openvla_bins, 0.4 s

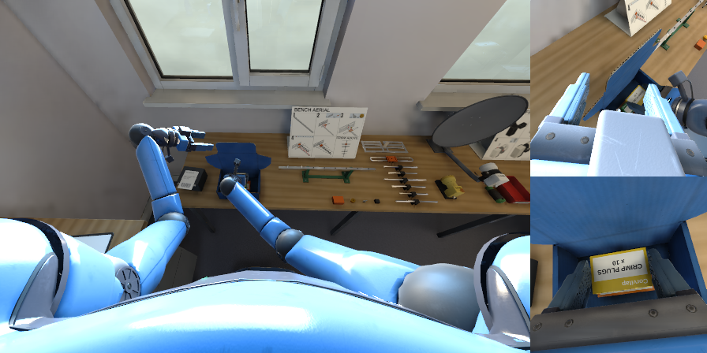R -136 -2 908, 1 -19 98, 100 1 -1, 74. L -251 -149 746, 68 -6 73, 55 70 -46, 74. Base. Camera 873, 0 -55 -84

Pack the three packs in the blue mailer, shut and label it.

127 129 129 128 128 127 173 128 128 128 128 128 128 201 128 128 128
